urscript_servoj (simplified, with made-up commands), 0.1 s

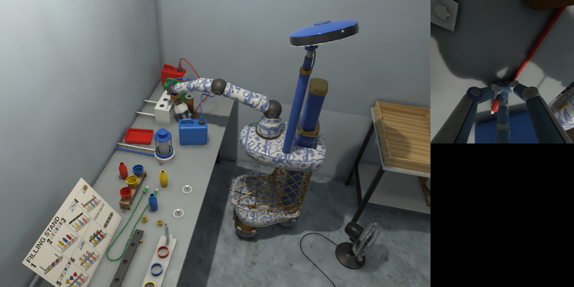R joints -5 65 -22 53 20 87 172, 591 -31 16, -36 6 -93, -93 8 36, 0, tips 0 -3 146, 5 4 146, -4 5 146. Torso joints 483. Base. Camera 96 1620 1415, 13 -72 -68, -98 -21 3
servoj([-0.0912, 1.1312, -0.3813, 0.9310, 0.3512, 1.5100, 2.9944])
rq_move(255)
set_thumb([0.000, -0.003, 0.146])
set_index([0.005, 0.004, 0.146])
set_middle([-0.004, 0.005, 0.146])
set_torso([0.483])
set_base([0.000, 0.000, 0.0000])

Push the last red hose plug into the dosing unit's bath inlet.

servoj([-0.1074, 1.1222, -0.4058, 0.9553, 0.3735, 1.5216, 2.9919])
rq_move(244)
set_thumb([0.000, -0.002, 0.142])
set_index([-0.001, 0.000, 0.140])
set_middle([0.001, -0.001, 0.139])
set_base([0.000, 0.000, -0.0002])
